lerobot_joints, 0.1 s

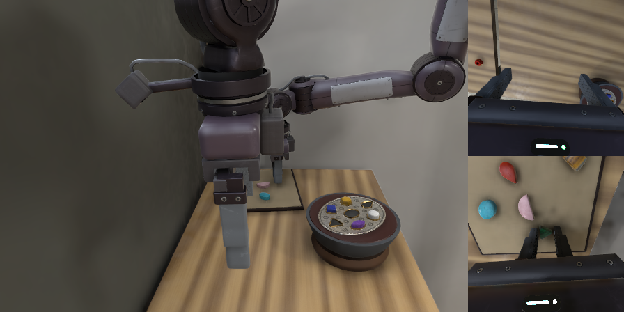R joints -1 4 16 84 -33 -83 11, 429 -309 28, 0 0 -100, 10 -100 0, 25. L joints 100 40 -114 99 -72 5 148, 486 194 259, 0 0 -100, 0 -100 0, 110. Torso joints 945. Base. Camera 458 473 461, 10 -90 -42, -99 -8 -7
{"right_j1.pos": -0.8, "right_j2.pos": 3.6, "right_j3.pos": 16.1, "right_j4.pos": 83.9, "right_j5.pos": -32.5, "right_j6.pos": -83.1, "right_j7.pos": 10.7, "right_grip.pos": 23, "left_j1.pos": 100.4, "left_j2.pos": 40.2, "left_j3.pos": -114.0, "left_j4.pos": 99.0, "left_j5.pos": -71.7, "left_j6.pos": 5.1, "left_j7.pos": 148.0, "left_grip.pos": 100, "t1.pos": 945.2, "forward.pos": 0.0, "left.pos": 0.0, "turn_left.pos": 0.0}

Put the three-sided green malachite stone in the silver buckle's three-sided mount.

{"right_j1.pos": -0.8, "right_j2.pos": 3.6, "right_j3.pos": 16.1, "right_j4.pos": 83.9, "right_j5.pos": -32.5, "right_j6.pos": -83.1, "right_j7.pos": 10.7, "right_grip.pos": 0, "left_j1.pos": 100.4, "left_j2.pos": 40.2, "left_j3.pos": -114.0, "left_j4.pos": 98.9, "left_j5.pos": -71.7, "left_j6.pos": 5.1, "left_j7.pos": 148.0, "left_grip.pos": 100, "t1.pos": 945.2, "forward.pos": 0.0, "left.pos": 0.0, "turn_left.pos": 0.0}
